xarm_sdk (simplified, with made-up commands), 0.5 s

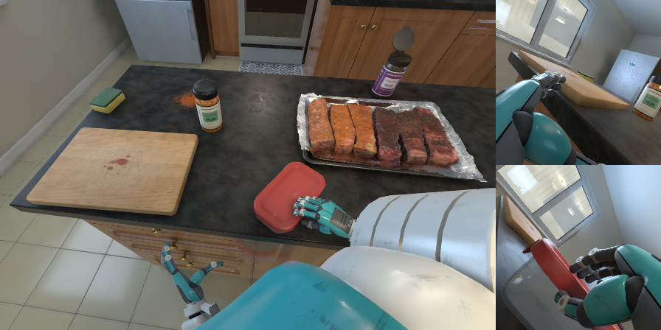R 150 -240 61, 67 27 -69, 65 25 72, 22, tips 11 19 81, 14 50 82, 3 53 82, -8 56 80, -19 57 73. L 240 -40 25, 60 -80 -3, -78 -58 -24, 63, tips 10 25 69, 14 -87 70, 3 -88 71, -8 -88 68, -20 -83 54. Head -38 53. Camera 80 -47 471, 47 -37 -80, -62 -79 0
right.set_servo_cartesian([149.7, -239.6, 61.2, 134.0, -0.5, 111.8])
right.set_gripper_position(298)
right.move_thumb(10.8, 19.0, 80.7)
right.move_index(13.9, 49.8, 82.5)
right.move_middle(2.6, 52.6, 82.0)
right.move_ring(-8.2, 55.9, 80.4)
right.move_little(-18.6, 57.1, 72.5)
left.set_servo_cartesian([240.3, -40.4, 24.8, -98.0, -76.0, -135.1])
left.set_gripper_position(850)
left.move_thumb(10.1, 24.6, 69.4)
left.move_index(14.0, -87.3, 69.7)
left.move_middle(2.6, -87.5, 70.6)
left.move_ring(-8.4, -88.3, 68.3)
left.move_little(-20.4, -83.1, 54.3)
head.move(-38.0, 53.0)

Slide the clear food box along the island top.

right.set_servo_cartesian([150.0, -239.6, 51.8, 134.3, -0.3, 111.8])
right.set_gripper_position(524)
right.move_thumb(10.3, 6.1, 82.0)
right.move_index(13.8, 55.6, 82.6)
right.move_middle(2.7, 54.8, 82.1)
right.move_little(-18.6, 57.0, 72.6)
left.set_servo_cartesian([240.4, -40.3, 24.6, -97.9, -76.0, -135.2])
left.move_thumb(10.0, 24.7, 69.3)
left.move_ring(-8.3, -87.7, 68.5)
left.move_little(-20.2, -83.3, 54.2)
